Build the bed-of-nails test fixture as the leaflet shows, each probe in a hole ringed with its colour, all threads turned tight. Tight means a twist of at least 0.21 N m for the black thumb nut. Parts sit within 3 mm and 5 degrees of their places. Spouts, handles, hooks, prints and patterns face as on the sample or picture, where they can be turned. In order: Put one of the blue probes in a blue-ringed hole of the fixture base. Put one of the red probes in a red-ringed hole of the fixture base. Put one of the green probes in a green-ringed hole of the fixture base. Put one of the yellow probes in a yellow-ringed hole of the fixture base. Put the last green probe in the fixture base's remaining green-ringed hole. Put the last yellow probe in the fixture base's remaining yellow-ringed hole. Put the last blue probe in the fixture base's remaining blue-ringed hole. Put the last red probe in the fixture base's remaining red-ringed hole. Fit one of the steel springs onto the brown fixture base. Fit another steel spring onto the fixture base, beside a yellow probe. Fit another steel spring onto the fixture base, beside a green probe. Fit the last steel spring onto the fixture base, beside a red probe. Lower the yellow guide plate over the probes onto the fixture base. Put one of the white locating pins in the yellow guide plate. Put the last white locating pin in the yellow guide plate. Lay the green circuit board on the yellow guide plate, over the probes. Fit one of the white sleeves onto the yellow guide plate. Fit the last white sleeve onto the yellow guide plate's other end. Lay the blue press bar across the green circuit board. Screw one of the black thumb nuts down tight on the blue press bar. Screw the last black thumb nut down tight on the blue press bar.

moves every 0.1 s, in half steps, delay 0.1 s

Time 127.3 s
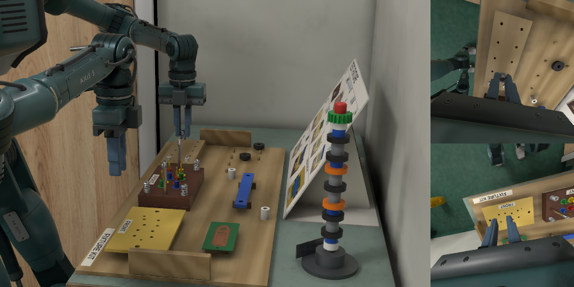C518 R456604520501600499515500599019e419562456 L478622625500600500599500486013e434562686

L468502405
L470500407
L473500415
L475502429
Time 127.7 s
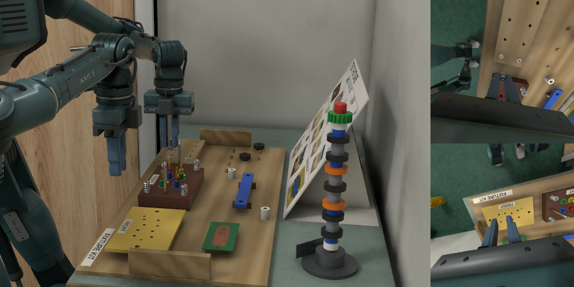C518 R456604520501600499515500599019e419562456 L472622604500600499599500486013e442571674

L484510455
L493518478
L498514494
L500508498
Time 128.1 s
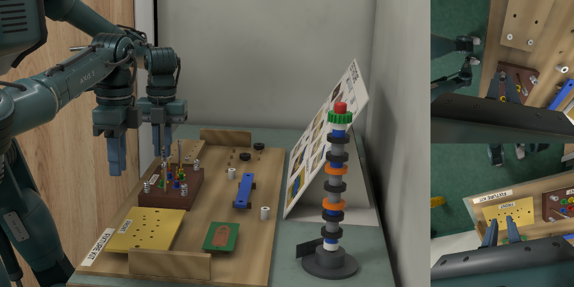C518 R456604520501600499515500599019e419562456 L469624598500600499599500486013e443574669

hold
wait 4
L500502502
L500506502
L500508500
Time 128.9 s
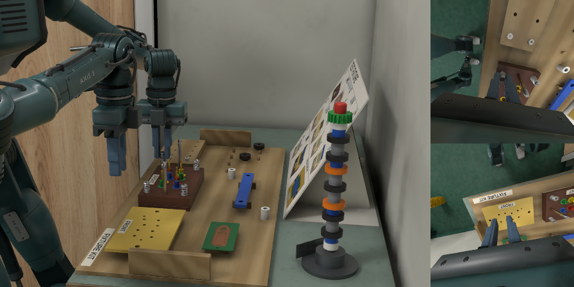C518 R456604520501600499515500599019e419562455 L469625598500600499599500486013e443575669

L500508500
L500510500
L500510500
L500510500
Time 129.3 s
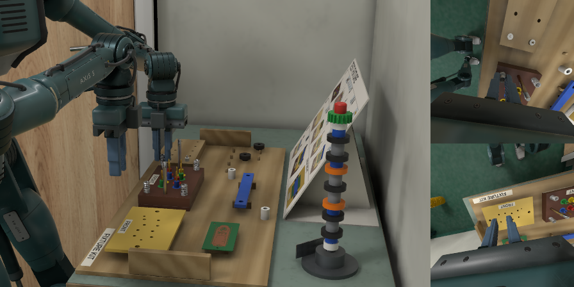C518 R456604520501600499515500599019e419562455 L469627598500600499599500486013e443575669

L500510500
L500508500
hold
hold
